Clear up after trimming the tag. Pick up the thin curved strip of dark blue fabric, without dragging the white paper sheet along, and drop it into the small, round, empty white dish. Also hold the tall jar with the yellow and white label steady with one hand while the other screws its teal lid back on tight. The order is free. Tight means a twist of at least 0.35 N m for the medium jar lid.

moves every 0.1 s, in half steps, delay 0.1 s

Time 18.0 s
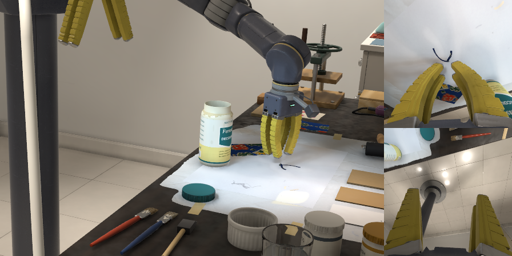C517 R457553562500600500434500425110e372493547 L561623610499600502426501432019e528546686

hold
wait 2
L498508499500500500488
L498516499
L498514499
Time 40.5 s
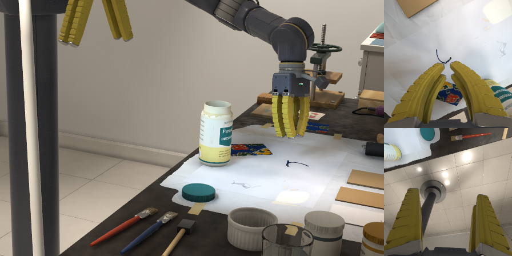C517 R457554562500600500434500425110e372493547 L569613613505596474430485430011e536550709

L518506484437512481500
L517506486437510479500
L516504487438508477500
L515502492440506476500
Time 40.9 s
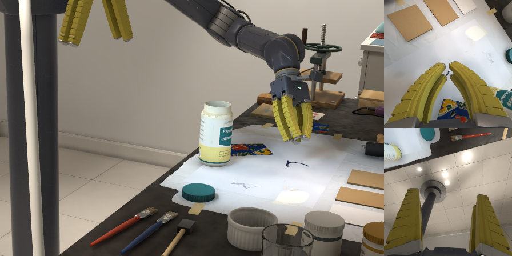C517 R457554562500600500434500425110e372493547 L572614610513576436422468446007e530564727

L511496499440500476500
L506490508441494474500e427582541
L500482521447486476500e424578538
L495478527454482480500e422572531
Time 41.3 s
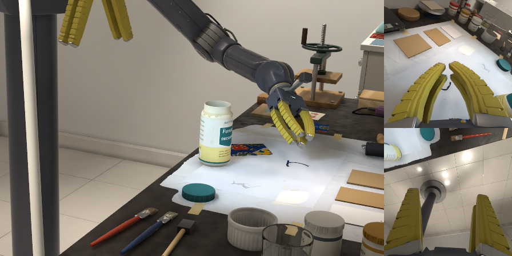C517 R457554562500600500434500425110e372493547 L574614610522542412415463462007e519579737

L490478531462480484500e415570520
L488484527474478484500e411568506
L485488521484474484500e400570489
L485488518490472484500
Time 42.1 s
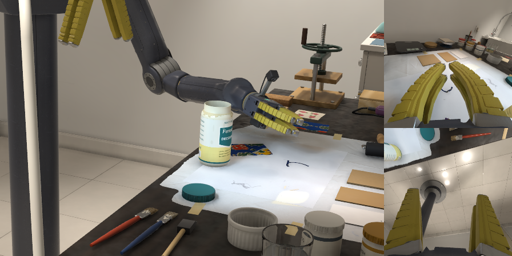C517 R457553562500600500434500425110e372493547 L571609617553511416420473446007e480606730

L497524487525478495500e401504378
L497520487524480494500e400488364
L495514491517486496500e419482385
L495510493e454486433
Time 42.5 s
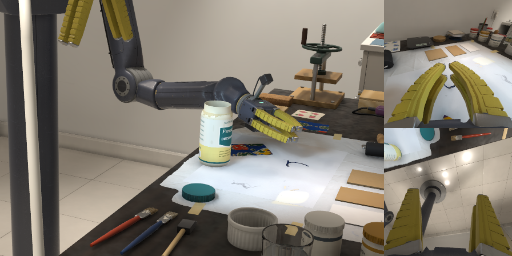C517 R457553562500600500434500425110e372493547 L571613615565522427428486432007e460608705

Le485494474
hold
hold
L498500499
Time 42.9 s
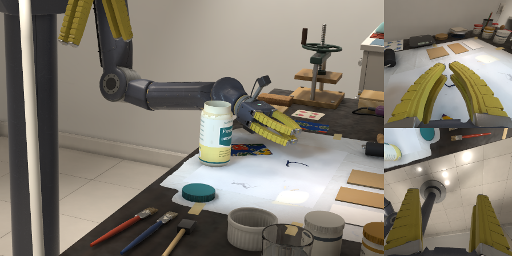C517 R457553562500600500434500425110e372493547 L570614615567524430430489429007e454606697

hold
L499514494507504498500
L505530488514508496500
L507542485515510494500
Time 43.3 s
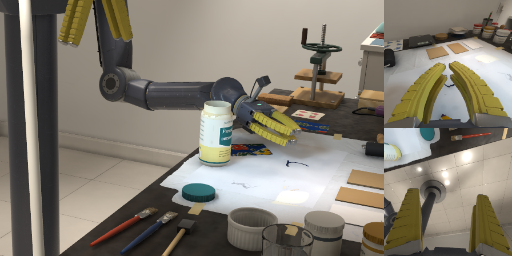C517 R456553562500600500434500425110e372493547 L570615614567525430430491430007e455606697

L507544485515510494500
L503538490
L504526495504502498500
L498516499
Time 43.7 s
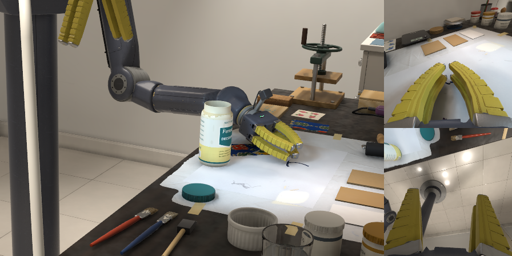C517 R457554562500600500434500425110e372493547 L571624611564529429425500433007e461606700

hold
L500502500500500500497
hold
hold
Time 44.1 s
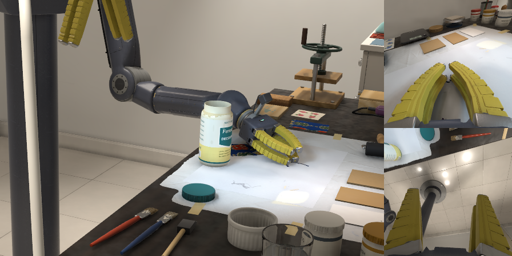C517 R457553562500600500434500425110e372493547 L571625611564529429425500434007e461606700

hold
hold
L500502500500500500507
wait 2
L499500502502500501515
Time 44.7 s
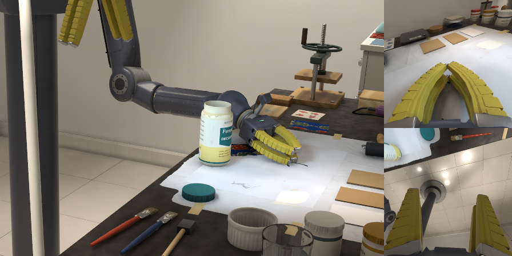C517 R457553562500600500434500425110e372493547 L571625611564529428425500434000e461606700

L497500503
hold
hold
hold
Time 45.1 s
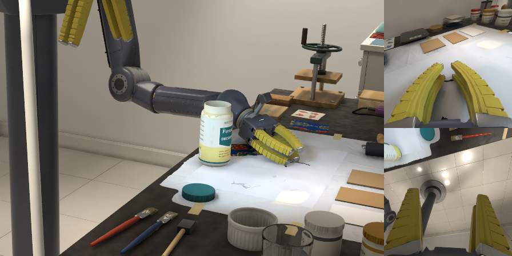C517 R457553562500600500434500425110e372493547 L571625612563530429425500434016e461606700

hold
hold
hold
hold
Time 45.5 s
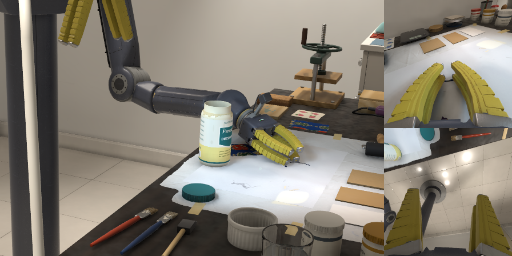C517 R457553562500600500434500425110e372493547 L571625612563530429425500434016e461606700

hold
hold
hold
hold
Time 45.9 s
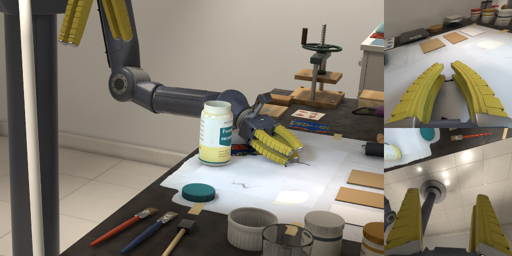C517 R457553562500600500434500425110e372493547 L571625611563530429425500434016e461606700

hold
hold
hold
hold
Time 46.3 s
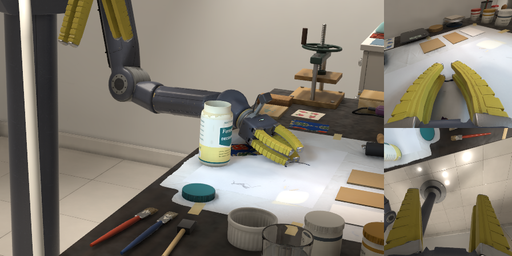C517 R457553562500600500434500425110e372493547 L571625611563530429425500434016e461606700

hold
hold
hold
hold
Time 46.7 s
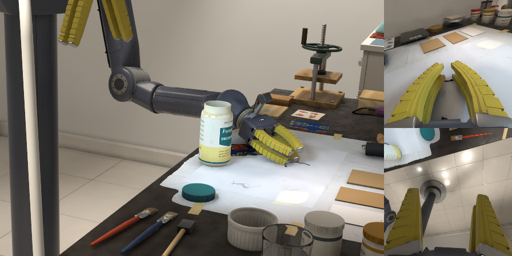C517 R457553562500600500434500425110e372493547 L571625611563530429425500434016e461606700

hold
hold
hold
hold
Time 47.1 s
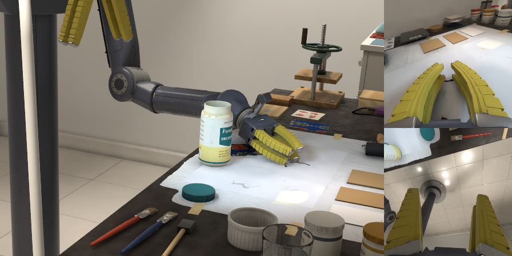C517 R457553562500600500434500425110e372493547 L571625611563530429425500434016e461606700

hold
hold
L500500500500500500504
hold
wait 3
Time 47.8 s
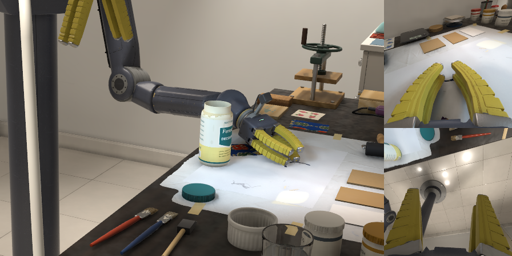C517 R457553562500600500434500425110e372493547 L571625612563530429425500434021e461606700

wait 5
L499498502
L499496502
L497496503
L496498502500500500492
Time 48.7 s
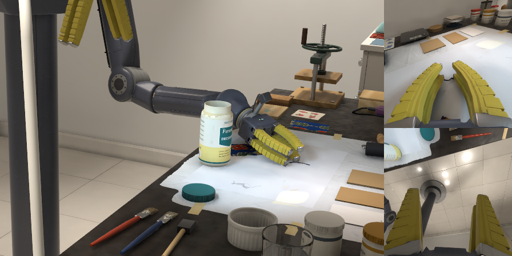C517 R457554562500600500434500425110e372493547 L571625612563530429425500434021e460606700

hold
L497502500
L500502500
hold
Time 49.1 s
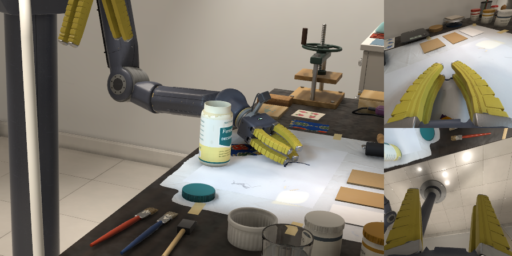C517 R457554562500600500434500425110e372493547 L570625612563530429425500434015e460606701

hold
hold
L500502500
hold
L500502500
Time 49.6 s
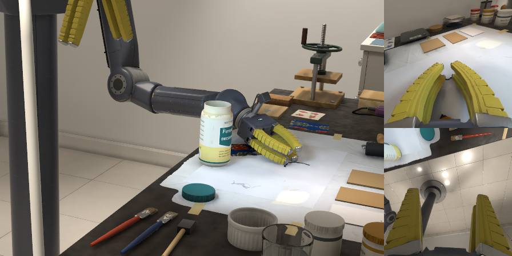C517 R457554562500600500434500425110e372493547 L570625612563530429425500434015e460606701

L500502500500500500493
L501502498500500500492
L501502498500500500492
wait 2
L501502498500500500494
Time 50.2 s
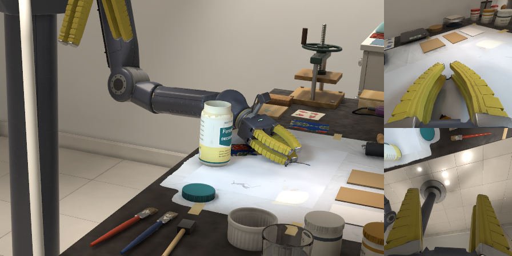C517 R457553562500600500434500425110e372493547 L570625612563530429425500434006e460606701

hold
hold
hold
hold
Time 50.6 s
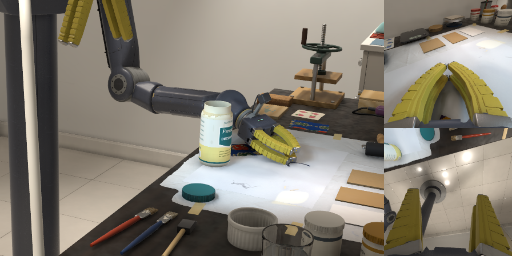C517 R457553562500600500434500425110e372493547 L570625612563530429425500434002e460606701

hold
L500500500
L500498500
hold
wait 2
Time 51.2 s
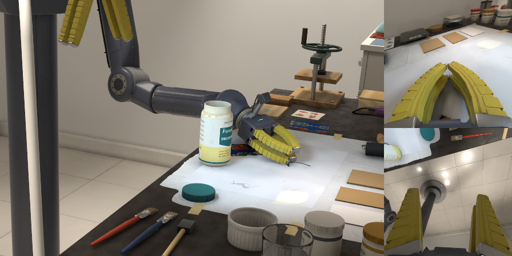C517 R457554562500600500434500425110e372493547 L570625612563530429425500434001e460606700

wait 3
L500496500
L499492502
L497486503
L495482506
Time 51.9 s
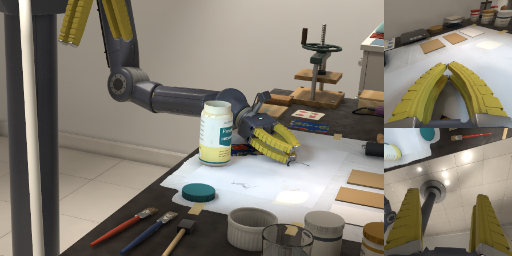C517 R457554562500600500434500425110e372493547 L570624612563530429425500434001e460606700

L491478511
L488478514e480502496
L490484512e478500489
L494490508e480498486
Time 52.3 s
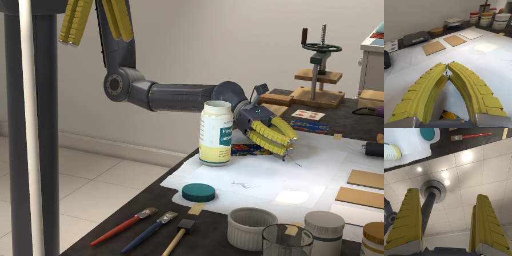C517 R457553562500600500434500425110e372493547 L568620614563530429425500434001e457606700

Le489498491
L499498502
hold
hold
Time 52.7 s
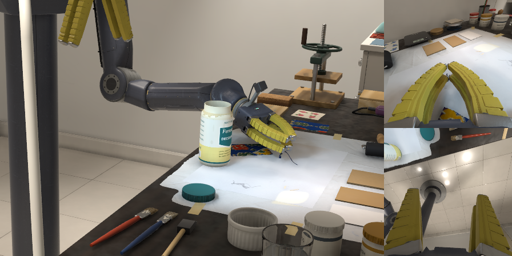C517 R457554562500600500434500425110e372493547 L568619615563530429425500434001e455606698

L501484496502514501500
L502466488503528503500
L504448485503540503500e593496557
R503504500500500497492 L497440479502548501500
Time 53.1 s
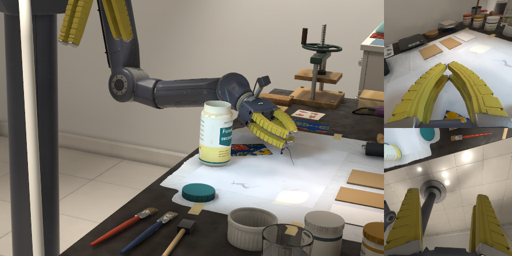C517 R457553562500600500434500425110e372493547 L568615613554531422418500443001e460607703

R517516504493498486500 L492428475500552500500
R537532512485494472480 L488420471498552499500
R556550518478492458500 L477410465498550499495
R567558520473490448471 L470408462500546500500e593454505
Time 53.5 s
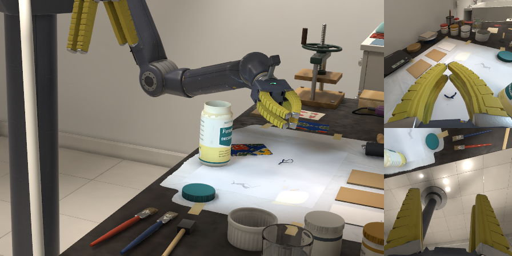C517 R461558564513599493436503423103e370498547 L566600608525531408403501474001e482602713

R572560523470490446500 L459416455499540502500
R572560523468490445481 L451426446497534500500
R572558523468490445500 L442446441497526500500
R561550520470492452500 L444464445497518500500e507484464
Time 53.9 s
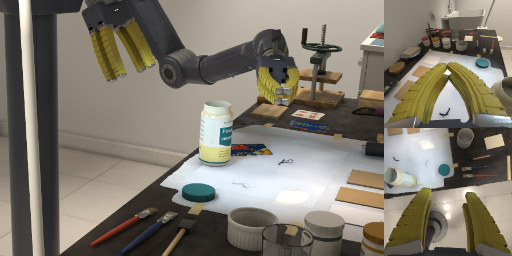C517 R476570568548585476444509418067e369517547 L557584598501531405400501499000e497594712

R535528514483496470500 L464482468499510502500e498494475
hold
L502500501
hold
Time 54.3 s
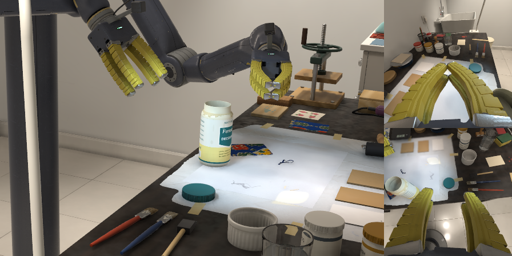C517 R482575571562572470448510415066e368532550 L551581592495530405400500505000e498592707

hold
L509514518500498500510
L519532534500494500514
L527552552500492500500
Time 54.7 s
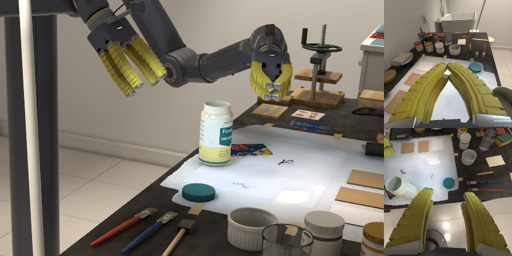C517 R482575570562572470448510415066e368532550 L552583594496530405400500504000e498592708

L532560558500492500518
L535566564500490500500e480522543
L534568562500490500507e475522536
L531576557500488500500
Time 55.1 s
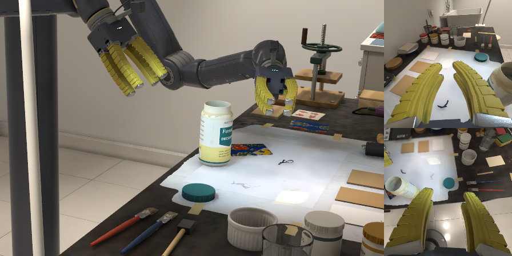C517 R482575570562572470448510415066e368532550 L559595606502530405400500498027e495597717

L529578550500488500507
L523582541500490500500
L518578531498492499500
L512564520498492499500e476512501
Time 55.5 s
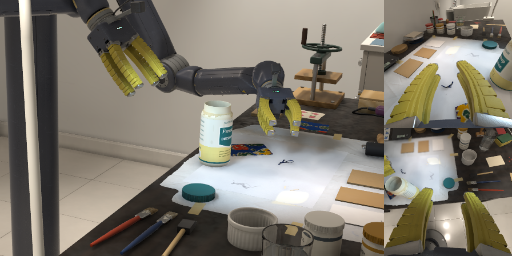C517 R482575570562572470448510415066e368532550 L564611616509530405400500491040e490600722

L505544512500494500500e481510495
L502522504
L503508503500498500503
hold
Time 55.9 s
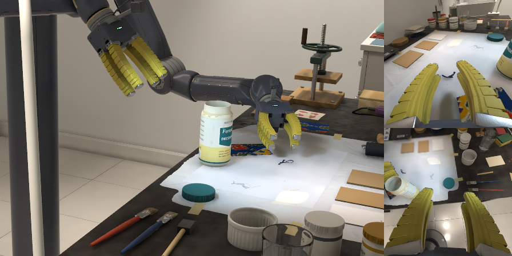C517 R482575570562572470448510415066e368532550 L565619618512529405401500488040e487602722

L498500499
hold
hold
hold
L499504494502494501462
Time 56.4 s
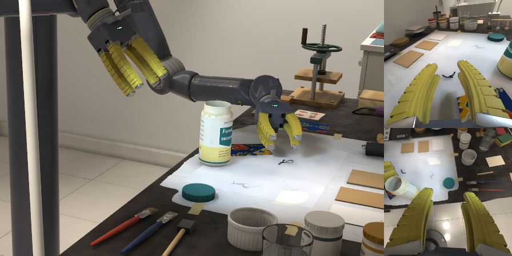C517 R482575570562572470448510415066e368532550 L565619618512529405401500487044e486602722

L502508488503486500500
L503512484503480500500
L504514483502476501500
L503514481500476500500
